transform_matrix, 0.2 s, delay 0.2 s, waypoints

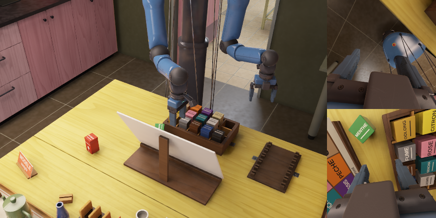R 510 -64 139, 0 1 -100, -84 54 0, 62. L 300 340 127, 0 0 -100, 0 -100 0, 94. Base. Camera 1692 -42 1074, -80 -6 -60, -7 100 0
right matrix: -0.539 -0.842 0.003 0.510 -0.842 0.539 0.006 -0.064 -0.007 0.001 -1.000 0.139; gripper: 0.062
left matrix: 1.000 -0.002 0.001 0.300 -0.002 -1.000 0.000 0.340 0.001 0.000 -1.000 0.127; gripper: 0.094
base: 0.000 0.000 0.000

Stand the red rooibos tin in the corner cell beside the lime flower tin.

right matrix: -0.571 -0.821 -0.003 0.495 -0.821 0.571 0.002 -0.166 0.000 0.004 -1.000 0.139
left matrix: 1.000 -0.003 0.005 0.300 -0.003 -1.000 0.005 0.341 0.005 -0.005 -1.000 0.127
